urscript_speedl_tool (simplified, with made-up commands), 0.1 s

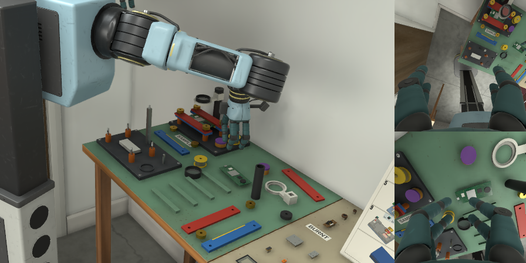R 160 660 1267, -1 100 0, 23 0 -97, 30, tips 18 -23 131, 19 23 131, -19 23 131, -19 -23 131. L -231 321 1449, 0 100 0, 86 0 -50, 112, tips 19 66 131, 19 -66 131, -19 -66 131, -19 66 131. Base. Camera 759, 4 45 89, 100 -8 0

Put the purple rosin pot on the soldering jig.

right: speedl(in_tool([0.190, 0.035, 0.066, 0.00, 0.00, 0.00]), a=5)
right: rq_move(188)
right: set_thumb([0.000, 0.000, 0.000])
right: set_index([0.000, 0.000, 0.000])
right: set_middle([0.000, 0.000, 0.000])
right: set_ring([0.000, 0.000, 0.000])
left: speedl(in_tool([0.000, 0.000, 0.000, 0.00, 0.00, 0.00]), a=5)
left: rq_move(0)
left: set_thumb([0.000, 0.000, 0.000])
left: set_index([0.000, 0.000, 0.000])
left: set_middle([0.000, 0.000, 0.000])
left: set_ring([0.000, 0.000, 0.000])
set_base([0.000, 0.000, 0.00])
